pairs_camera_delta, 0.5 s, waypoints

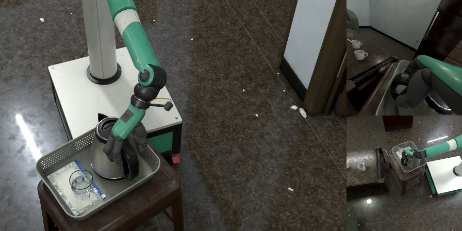R -141 125 1877, 6 79 61, -82 39 -42, 68, tips 21 14 153, 30 102 154, 6 102 154. Camera 2230, 3 -62 -78

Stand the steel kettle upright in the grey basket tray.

position x=-4 y=-67 z=-56 grip=+1 thumb thumb_x=+0 thumb_y=-1 thumb_z=+0 index index_x=+0 index_y=+0 index_z=+0 middle middle_x=+0 middle_y=+1 middle_z=+0
